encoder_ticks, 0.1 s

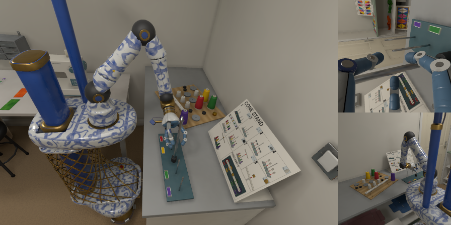R joints -16 34 -11 132 -83 64 14, 415 -203 1005, 10 -93 -35, 46 36 -81, 46, tips 0 -29 147, 25 14 147, -30 17 147. Torso joints 578. Base. Camera 286 -667 1603, 13 74 -66, 99 -10 9
1870,2436,1918,3554,1102,2774,2212,46,0,-29,147,25,14,147,-30,17,147,578,0,0,2048

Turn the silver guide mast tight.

1880,2385,1920,3560,1118,2757,2159,45,0,-29,147,25,15,147,-26,15,147,578,0,0,2048
